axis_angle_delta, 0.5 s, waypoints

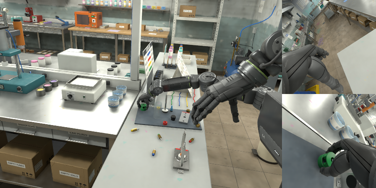R 649 -555 27, -7 -14 -99, 91 -42 0, 36, tips 13 15 105, 20 64 105, 5 64 105, -8 34 53, -18 33 48. L 486 299 455, 0 0 -100, -100 0 0, 81, tips 13 10 103, 18 -89 104, 3 -90 105, -11 -90 102, -24 -88 86. Base. Camera 665 771 719, 0 -91 -41, -100 -3 5

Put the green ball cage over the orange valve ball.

right position: 1.7 6.1 3.3; rotation: 0.02 0.03 1.00 3.0; gripper: 2.2; thumb: 0.0 0.3 0.0; index: 0.0 -0.1 0.0; middle: 0.0 -0.2 0.0; ring: 0.0 0.0 0.0; little: 0.0 0.0 0.0
left position: 0.0 0.0 0.0
base: 0.0 0.0 0.0
